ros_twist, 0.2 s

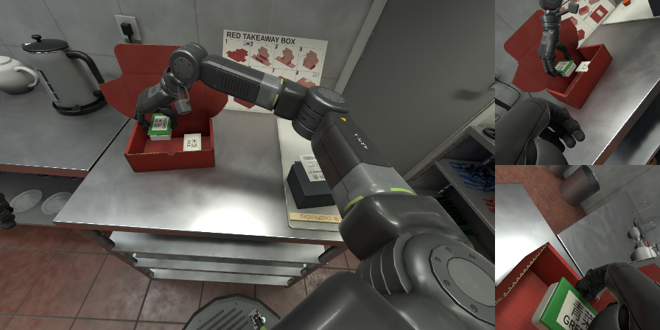R 639 -97 915, 26 -6 -96, 38 93 4, 49, tips 15 15 124, 24 78 125, 6 79 125, -10 43 56, -22 42 51. L 412 200 974, 8 -11 -99, -57 81 -14, 32, tips 15 -23 124, 21 -70 125, 4 -71 125, -13 -71 121, -27 -73 109. Base. Head -33 41. Camera 137 -45 1273, 52 -41 -75, -54 -84 8

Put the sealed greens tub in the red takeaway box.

right_twist: {linear: {x: 0.002, y: -0.001, z: -0.146}, angular: {x: -0.11, y: 0.01, z: -0.02}}
right_gripper: {position: 0.034}
right_thumb: {thumb_x: 0.000, thumb_y: 0.000, thumb_z: 0.000}
right_index: {index_x: 0.000, index_y: 0.000, index_z: 0.000}
right_middle: {middle_x: 0.000, middle_y: 0.000, middle_z: 0.000}
right_ring: {ring_x: 0.000, ring_y: 0.000, ring_z: 0.000}
right_little: {little_x: 0.000, little_y: 0.000, little_z: 0.000}
left_twist: {linear: {x: 0.000, y: 0.000, z: 0.000}, angular: {x: 0.00, y: 0.00, z: 0.00}}
left_gripper: {position: 0.032}
left_thumb: {thumb_x: 0.000, thumb_y: 0.000, thumb_z: 0.000}
left_index: {index_x: 0.000, index_y: 0.000, index_z: 0.000}
left_middle: {middle_x: 0.000, middle_y: 0.000, middle_z: 0.000}
left_ring: {ring_x: 0.000, ring_y: 0.000, ring_z: 0.000}
left_little: {little_x: 0.000, little_y: 0.000, little_z: 0.000}
cmd_vel: {linear: {x: 0.000, y: 0.000}, angular: {z: 0.00}}
head: {pan: 0.00, tilt: 0.00}
